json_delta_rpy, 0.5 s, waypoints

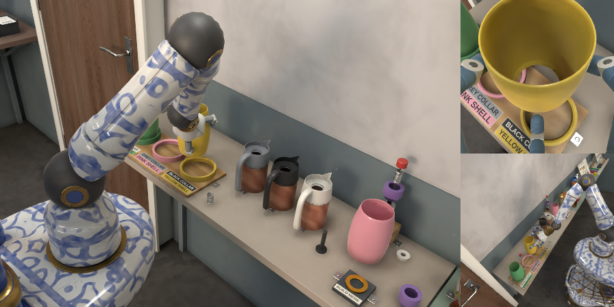R 544 140 140, 62 43 -66, 20 -90 -39, 102, tips 0 -62 146, 52 32 146, -47 27 146. Base. Camera -305 -615 853, 67 48 -57, 61 -79 5

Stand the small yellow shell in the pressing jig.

{"arm": {"position": {"x": -33.6, "y": -43.3, "z": -11.9}, "rotation": {"roll": 0.0, "pitch": 0.0, "yaw": -1.0}, "grip": 0.61, "thumb": {"thumb_x": 0.0, "thumb_y": 5.4, "thumb_z": 0.7}, "index": {"index_x": -3.8, "index_y": -6.1, "index_z": 0.5}, "middle": {"middle_x": 2.6, "middle_y": -1.6, "middle_z": 0.0}}}
